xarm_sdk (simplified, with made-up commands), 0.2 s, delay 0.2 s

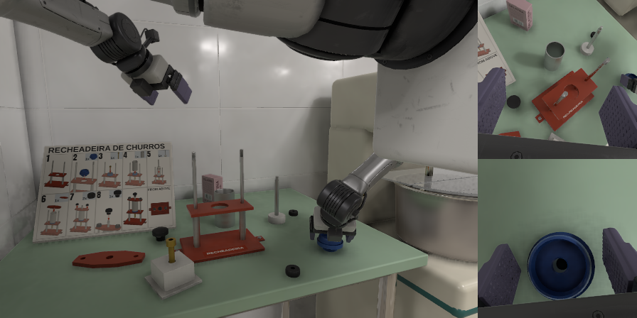R 435 -69 856, 59 -34 -73, -49 -87 0, 83. L 540 333 1226, 58 -59 -56, -71 -71 0, 94. Base. Camera -161 387 1174, 94 -31 -15, -32 -95 -1
right.set_servo_cartesian([435.5, -68.6, 856.2, 180.0, -43.0, -29.5])
right.set_gripper_position(746)
left.set_servo_cartesian([540.0, 332.8, 1225.9, 179.8, -55.8, -44.9])
left.set_gripper_position(850)
base.move(0.0, 0.0, 0.0)

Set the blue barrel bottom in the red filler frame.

right.set_servo_cartesian([436.1, -69.3, 853.6, 180.0, -43.0, -29.5])
right.set_gripper_position(732)
left.set_servo_cartesian([539.8, 332.7, 1225.9, 179.9, -55.8, -45.0])
